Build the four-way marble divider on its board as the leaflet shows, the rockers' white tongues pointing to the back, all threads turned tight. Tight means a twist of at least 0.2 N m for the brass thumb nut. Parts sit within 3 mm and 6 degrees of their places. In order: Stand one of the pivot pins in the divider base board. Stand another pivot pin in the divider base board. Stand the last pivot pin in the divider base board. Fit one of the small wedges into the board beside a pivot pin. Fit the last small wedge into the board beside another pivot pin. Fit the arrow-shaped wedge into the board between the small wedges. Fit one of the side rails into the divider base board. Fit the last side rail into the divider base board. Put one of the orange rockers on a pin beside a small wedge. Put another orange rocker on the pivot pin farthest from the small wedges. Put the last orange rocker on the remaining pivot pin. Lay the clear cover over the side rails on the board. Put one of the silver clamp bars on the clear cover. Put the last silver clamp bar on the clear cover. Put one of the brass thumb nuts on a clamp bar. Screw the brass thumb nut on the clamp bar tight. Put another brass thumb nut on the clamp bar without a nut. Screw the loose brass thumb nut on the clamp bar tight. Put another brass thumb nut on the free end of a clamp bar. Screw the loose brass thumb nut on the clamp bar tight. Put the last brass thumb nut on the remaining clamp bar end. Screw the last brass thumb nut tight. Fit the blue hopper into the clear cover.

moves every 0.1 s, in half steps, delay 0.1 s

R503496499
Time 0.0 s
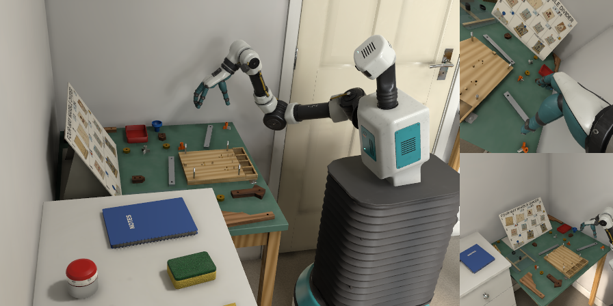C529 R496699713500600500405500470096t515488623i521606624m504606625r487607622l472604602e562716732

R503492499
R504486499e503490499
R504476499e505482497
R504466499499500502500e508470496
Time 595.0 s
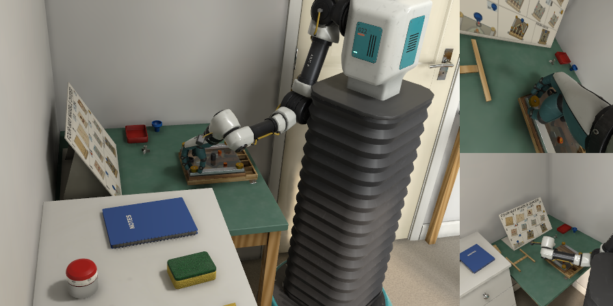C529 R483724635500600500419500558030t515524624i524570626m506569626r490540562l478539556e569678666

Rr500500502l500500501
Rt500505500i500494500m500494500r500500503l500499501
R502498501r500500502
Rt500505500i500494500m500494500
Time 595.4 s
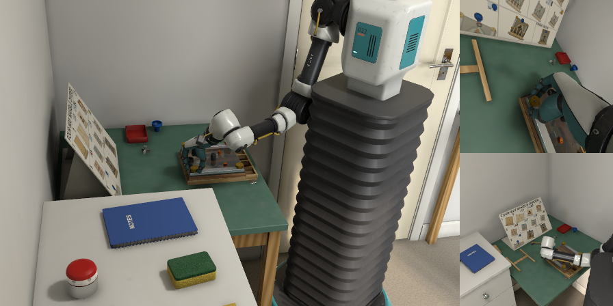C529 R483724635500600500419500558025t515527624i524566626m506566626r490540566l479539559e570678666

Rt500504500i500494500m500499499
R502498501t500499500i500494500m500500499
Rt502516495i499492497m499490496r500500499l500500499
R503498499500502500500t504531487i497486493m499482492r500500497l501500498
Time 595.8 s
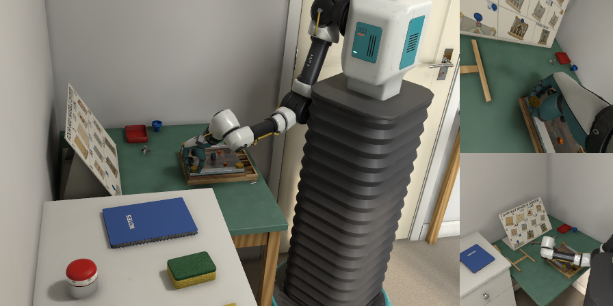C529 R483724635500600500419500558020t515528625i524561626m506565625r490540566l479539559e569678666

R503498499500504500500t504533486i497486493m499483493l501501497
R502496501500508500500i497485494r500500497
R502496501500514500500t504535485i497483494m499481492r500500497l501500497
R504496501500522500500t505538481i496481492m499479490r500500497l500500498
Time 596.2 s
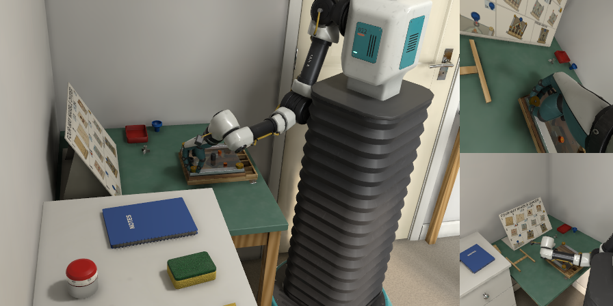C529 R483724635500600500421500561016t515531624i524560625m505564625r490540563l479540556e569678666

R504496501500532500500t506542478i496479491m500477489r500500497l500500498
R503496503502540501500r500500497l500500498
R503496503502548501500t508541478m504481490l500501498
R501496503500548500500r500501498l500501498
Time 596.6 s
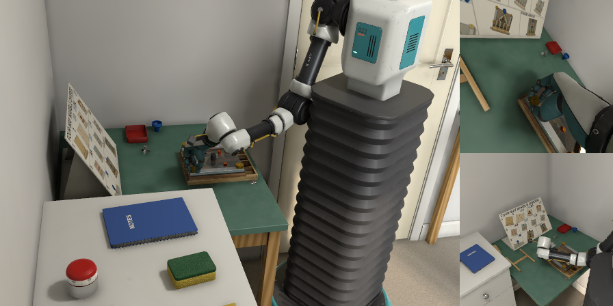C529 R483724635500600500436500577011t513532623i529557624m500558624r490540559l479540553e566676662

R499496502500548500500i490480490
R499496504500538500500t508538479i490483492m505485492l500501499
R500496506i491481491r499501499l500501499
R501496509502508501500
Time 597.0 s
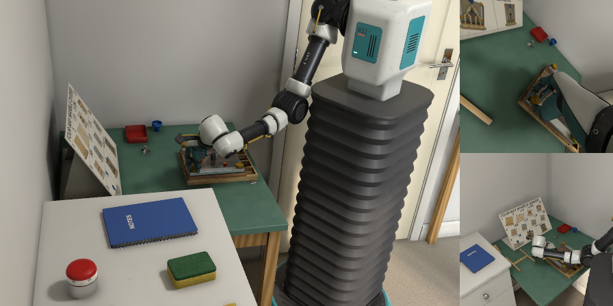C529 R483724634500600500461500592010t509536622i528561625m502561625r490541557l478541552e561673656

Rm502479489r500501499
Ri496474489m498485492r500502499
R494494498500498500500t507530487i498480493m500490495r500501499
R496492499500490500500t504511497i498494498m503499499r499500500
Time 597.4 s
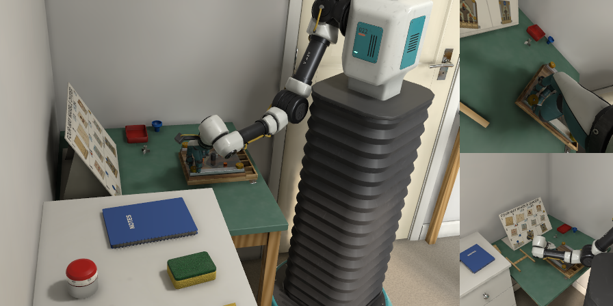C529 R484724635501600501462500593009t510534622i528563626m504554622r490542556l478542551e560673656

R492492498497474501500t500499500i495503500m502504501r500499501
R492492498497442501500t500497500i498504500m501505501
R494492498499412502500t500496500i499505500m501507501
R492492498499392504500t502492500i499506499m502513502r500498503l500499504
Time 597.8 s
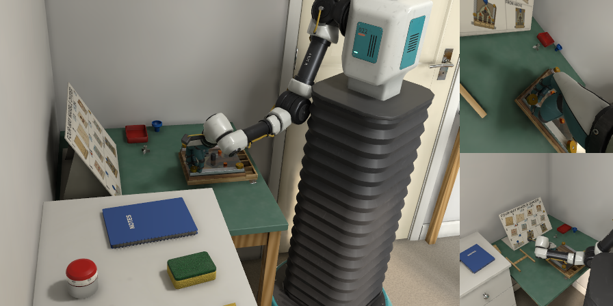C529 R484724636502600500440501580016t510531623i523568626m506556622r490542557l478542551e564675659

R491492495499388504500t503493501i500504499m502517503r500499506l500499503
R495496496499386502500t503496501i500499500m502514502l501498506
R501496496499386502500t502499501i501497500m500504501r500500503
R503496497499386502500m499498500r500500502l500500503
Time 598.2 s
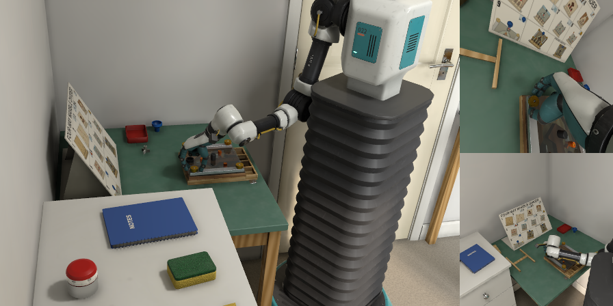C529 R483724635501600501402500518033t513524624i523571626m508573625r490540562l479540556e572680675

R506494496497394501500t501501500m499496500r500500502l500500502
R503494497497432501500m499497500r500500502
R503496497497470501500r500500502
Rl500500501
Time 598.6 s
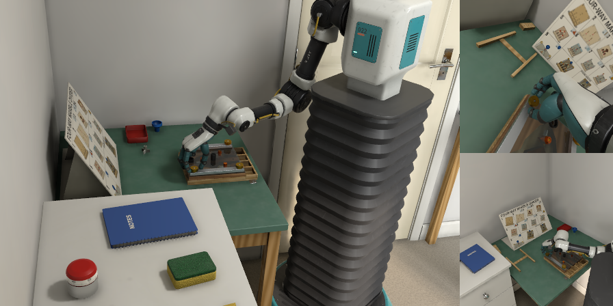C529 R483723635500600500408500461029t514525624i524569625m506569625r490540565l479539559e570678692

R503498499500498500500
hold
R500496500
R500498500t501504500i500495500m500495500
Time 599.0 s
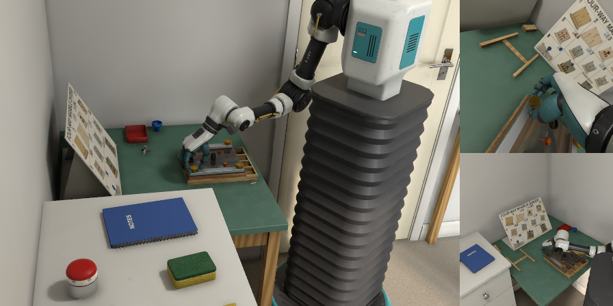C529 R483724635500600500409500459029t514525624i524569625m506569625r490540566l478539560e570678693

R500500500
R500500500i500495500m500495500
Rt500498500i500495500
Ri500495500m500500499
Rt500507499i499497499m500496499
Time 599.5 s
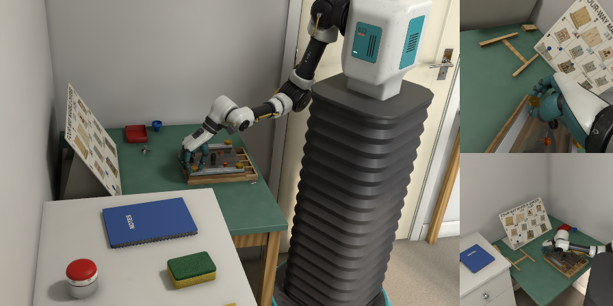C529 R483724635500600500409500459022t515527624i524563626m506564626r490540566l478539560e570678693

R502498501500502500500t502525492i498489496m499488495r500500498l501500498
R502498501500504500500t503532488i497485494m499484493r500500497
R502498501500508500500l501500497
R500498500502514501500t503532486i497483493m500483492r500500497
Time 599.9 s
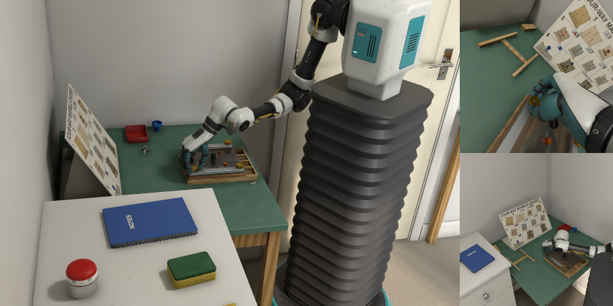C529 R483724635500600500408500461017t516530624i524562625m505563625r490540564l479539558e570678692

R500496500502522501500t504536483i497481492m500481491r500500497l501500498
R499496502500532500500t505539480i497479491m499479489r500500497l501500498
R499498502500540500500r500500497l500500498
R499498502500546500500i496481492l500500498
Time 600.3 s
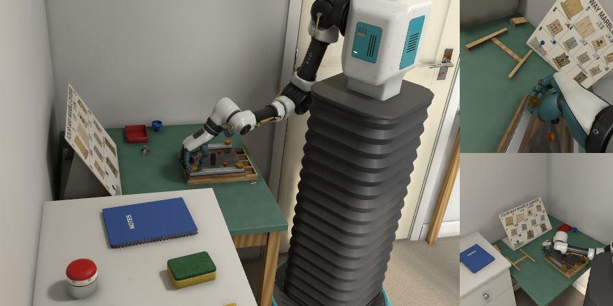C529 R483724635500600499403500477015t514531623i526560625m504562625r490540560l479539555e572679689

R499496502502548501500m503483491r500501497l500500498
R497496501502548501500
R497496501502538501500i493481491l500501498
R499496497500520500500
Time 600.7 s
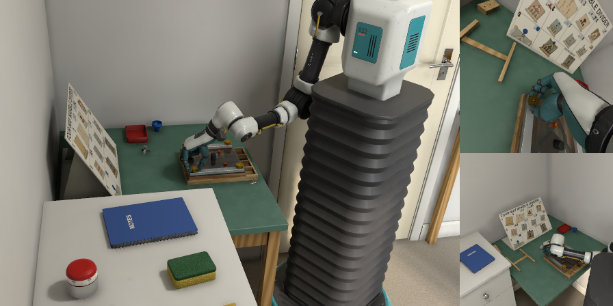C529 R483724636500600500400500508014t512531623i528560625m508561624r491541557l479539553e573680681

R501496498t510539480r499501499
hold
Rt512539480i493480491r499501499l500501499
R501496498500504500500
R499496497500522500500
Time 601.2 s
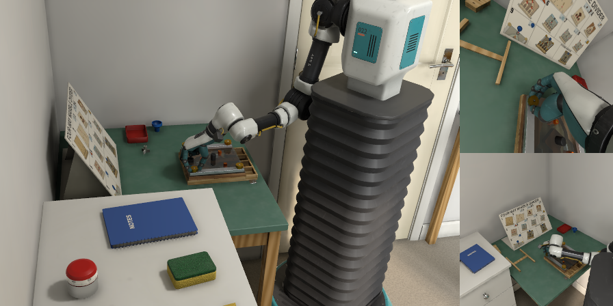C529 R483724636500600500401500514014t511531623i528560625m509562624r490542556l478541551e573680679

R497496495500538500500t513539479i492480490m496481490r500502500
R498496493500532500500
R499496496
Rt518539479m500480490
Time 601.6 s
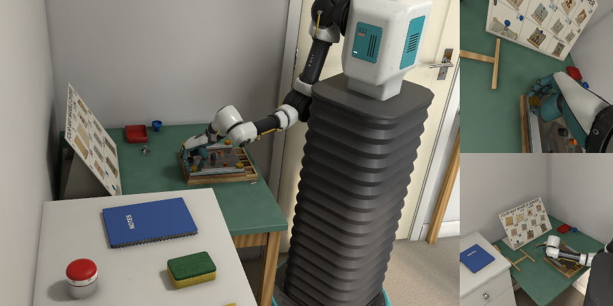C529 R483724635500600500405500532011t508533622i529556623m505562624r490543556l478541551e572680674

hold
Rt519539478i490482491
R498496493499512502500
R498496493499532502500t518540478i489480490m494479489
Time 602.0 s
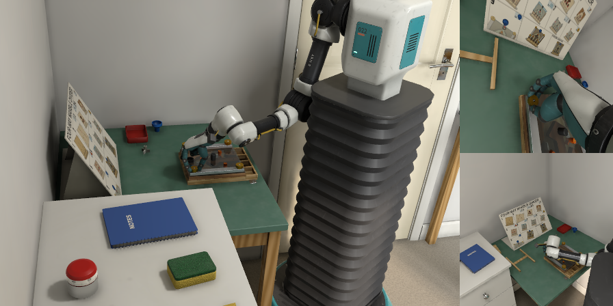C529 R483724636500600500405500532013t510532623i531557624m511562624r490544556l478541551e572680674

R497496495500538500500
R496496499500526500500
Rt522540478i496478490m500481491
Rt522540477m502487493
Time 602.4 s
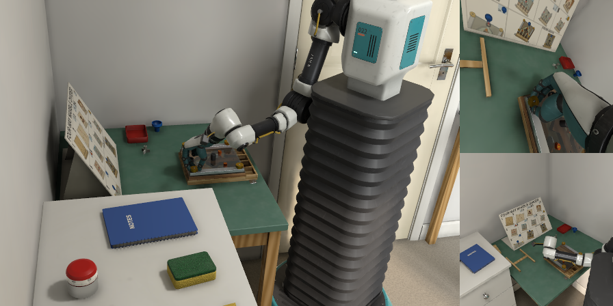C529 R483724636500600500413500549012t507532622i523561625m503557622r490544556l478541551e571679669

Ri497476489m503490495
R498496493500504500500
R497496491500522500500
R492494487499538502500t507537481i503478491m499490494
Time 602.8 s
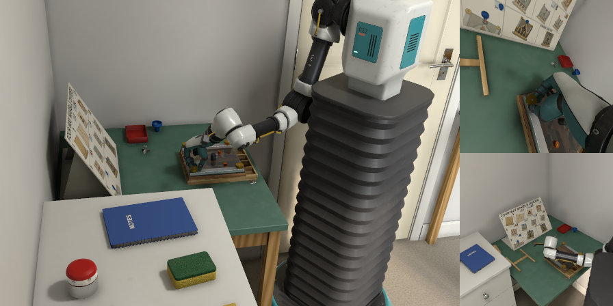C529 R484724637501600501414500551009t513534622i517562625m506553621r490544556l478541551e571679670

R490494486499532502500
R490494486
Rt512537481i499474490m500491497
R490494486497500501500
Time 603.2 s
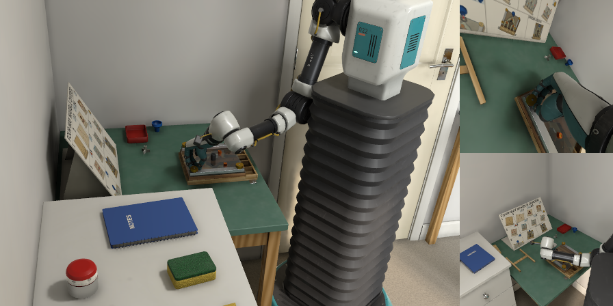C529 R484724637500600502425499566003t508537621i521563625m505549619r490544556l478541551e569678665

R490494486
Rt513539479i496472489m500490495
Rt507521492i498486495m501495497
R490494486t500500499i500500499m500500499
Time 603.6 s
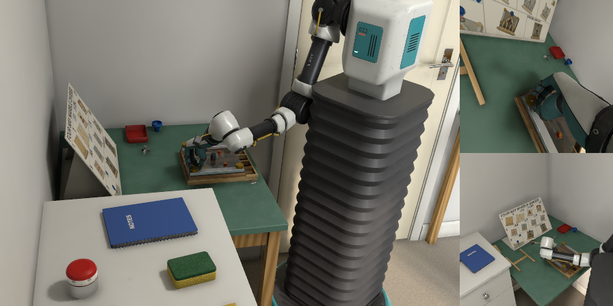C529 R484724637500600502425499567002t507537622i523562626m505547620r490544556l478541551e568678665

R490494484t500498500i500503500m498502500
Rt500497500i500504500m499505501
Rt503491500i500510499m499516503r500499502l500499501
Rt507488501i500510499m499523505r500498506l501498505
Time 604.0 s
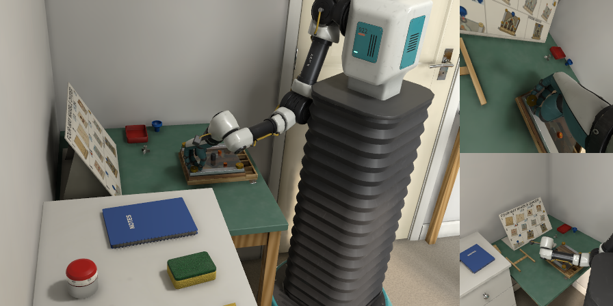C529 R484724636501600501425500566009t507533622i523566626m504548619r490543556l478541551e568677664

R490492491497498501500t507491502i500505499m501528506r500499504
Ri500499500m502530507r500497504
Rt502500501m504524506r500498503l500500502
Rm502500501r500498503
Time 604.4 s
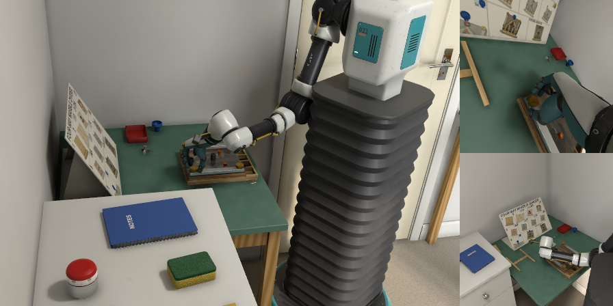C529 R482723635500600500425500566037t514522624i523572625m505578625r490540562l479539556e568677664

Rt501501500m500491500r500500502l500500502
Rr500500502
Rl500500502
Rm500498500r500500502
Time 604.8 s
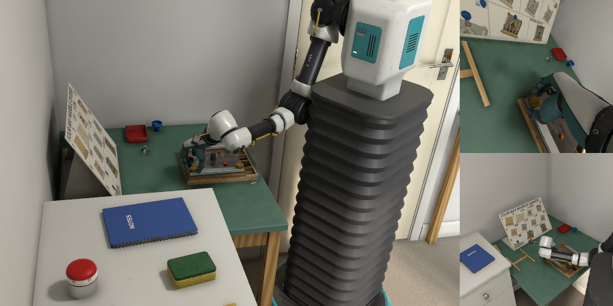C529 R482723635500600500425500566033t515524624i523571625m506572625r490540565l478539558e568677664

Rl501500502
hold
hold
R504496499500490500500t500499500
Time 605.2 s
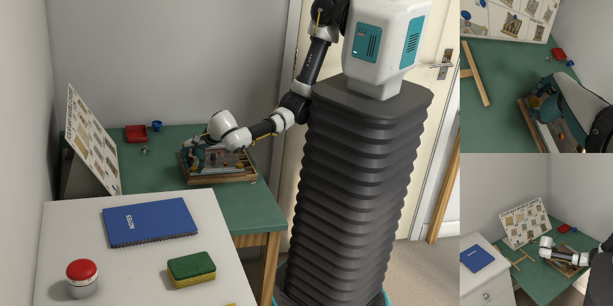C529 R482724635500600500425500566032t515524624i523571625m506571625r490540566l479539560e568677664

R506496500500474500500t501506499i500497500m500497499r500501499l500500499
R506498502500440500500t500501500i500498500m500498500l500500499
R504498501500408500500t501508499i500496500m500496499r500500499
R503498499499388502500t500498500i501500500m500501500r500500501l500500501
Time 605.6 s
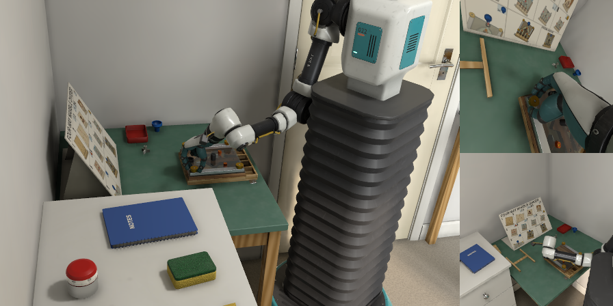C529 R483724635501600500410500543027t515526624i523569625m506568625r490540566l479539559e571679669

R501496496497392501500t500498501m500501500r500500501
R501496496497428501500i500501500
R501494496499470502500
hold
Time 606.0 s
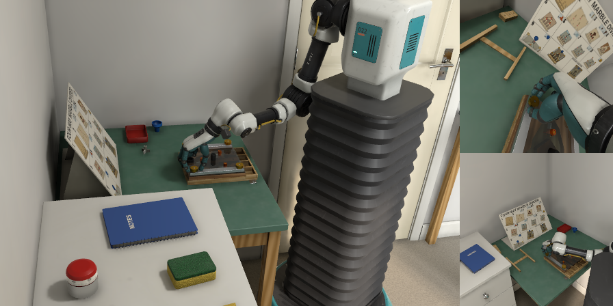C529 R483724635500600500401500484029t515525625i524569625m506569625r490540567l479539560e572679685

hold
hold
R502498501
Rt500506500i500496500m500496500
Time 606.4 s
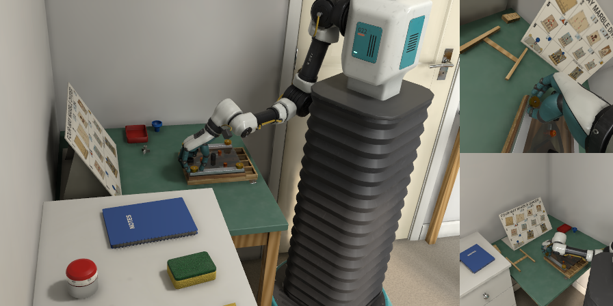C529 R483723634500600500401500483029t515525625i524569625m506569625r490540567l479539560e573680685

R500500500
R500500500t500506500i500495500m500496500
Rt500501499i500495500
Ri500495500m500501500
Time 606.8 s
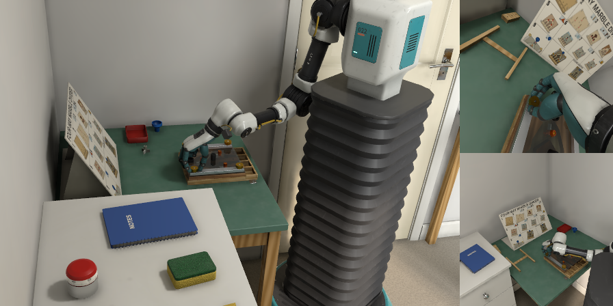C529 R483724635500600500401500483021t515529625i524564625m506565625r490540567l479539560e573679686

Rt500509498i500497499m500497499r500500499l500500499
Rt502527491i498490496m500488495r500500497l500500498
R502498501500502500500t503535486i497486494m499485493l501500497
R500498500500504500500t504535484i497485494m499485493r500500497
